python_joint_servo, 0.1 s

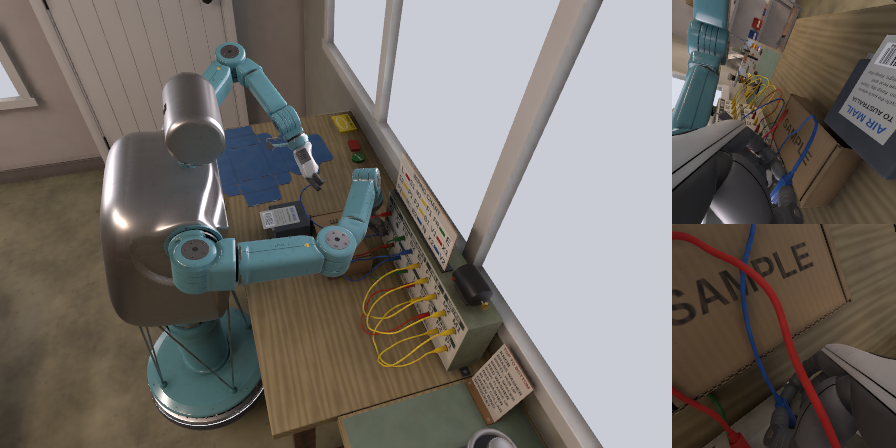R joints 94 6 -86 67 65 -81 -44, 627 -54 820, 39 -58 -71, -2 77 -64, 1, tips 18 36 106, 19 58 108, 7 45 63. L joints 133 55 -122 131 82 -32 -15, 468 126 912, 42 1 -91, -4 100 -1, 2, tips 17 -35 106, 18 -58 107, 6 -45 63. Torso joints 190. Base. Camera 206 -841 1800, 22 65 -73, 96 -29 3
right.servo_j([1.649, 0.106, -1.504, 1.161, 1.133, -1.406, -0.760])
right.gripper.move(0.001)
right.move_thumb(0.018, 0.036, 0.106)
right.move_index(0.019, 0.058, 0.108)
right.move_middle(0.007, 0.045, 0.063)
left.servo_j([2.318, 0.957, -2.125, 2.293, 1.427, -0.554, -0.260])
left.gripper.move(0.002)
left.move_thumb(0.017, -0.035, 0.106)
left.move_index(0.018, -0.058, 0.107)
left.move_middle(0.006, -0.045, 0.063)
torso.move(0.190)
base.move(0.000, 0.000, 0.000)

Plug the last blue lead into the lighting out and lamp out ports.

right.servo_j([1.654, 0.091, -1.498, 1.108, 1.135, -1.395, -0.795])
right.gripper.move(0.000)
right.move_thumb(0.019, 0.053, 0.095)
right.move_index(0.022, 0.039, 0.096)
right.move_middle(0.007, 0.044, 0.063)
left.servo_j([2.316, 0.955, -2.126, 2.288, 1.431, -0.552, -0.265])
left.gripper.move(0.000)
left.move_thumb(0.017, -0.037, 0.104)
left.move_index(0.020, -0.053, 0.105)
